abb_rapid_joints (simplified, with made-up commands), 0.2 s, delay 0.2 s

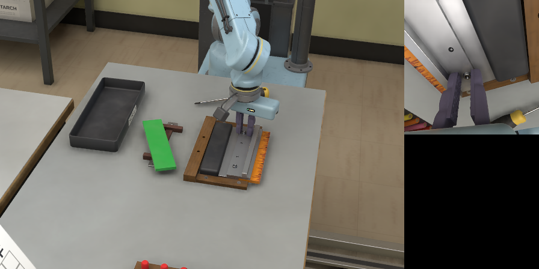R joints 19 31 42 106 -43 61 -149, 526 98 32, 0 0 -100, -20 -98 0, 14. Torso joints 412. Camera 1795 258 903, -80 -16 -57, -21 98 3
MoveAbsJ [18.6,31.4,42.1,106.5,-42.9,61.3,-149.2], v10, fine, tool0;
g_MoveTo 14.4;
Set_torso [411.8];

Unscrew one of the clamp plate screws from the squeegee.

MoveAbsJ [18.9,31.3,42.2,106.7,-42.7,61.2,-149.7], v10, fine, tool0;
